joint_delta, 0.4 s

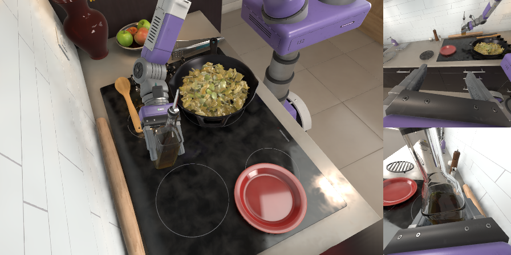R joints 73 43 -2 79 93 53 23, 374 -710 149, 91 -17 -39, -5 -95 31, 61. L joints 10 18 -1 117 59 61 28, 434 78 322, 18 -91 -38, -94 -5 -33, 94. Torso joints 364. Camera 656 -731 670, -52 17 -84, 40 91 -7

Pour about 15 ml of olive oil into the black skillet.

R549457497612554562228490 L500500500500500500499500
